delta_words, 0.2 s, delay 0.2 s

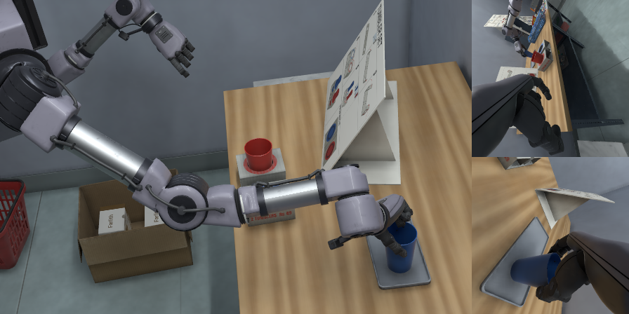R 205 1164 1034, 52 85 -4, 7 0 100, 59, tips 15 9 124, 24 83 126, 5 83 125, -11 40 59, -27 38 55. L -274 1130 1689, 39 90 21, -46 0 89, 33, tips 16 -14 111, 24 -79 112, 5 -43 74, -11 -40 66, -27 -38 59. Base. Camera 1253, -8 66 75, 99 12 0

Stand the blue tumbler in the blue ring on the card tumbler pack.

R left 16 up 55 away 12 ccw 1 close 15t501515499i499491500m500493499r500502497l500501497 L right 0t500500500i500500501m500500500r500500500l500500499 B500500500
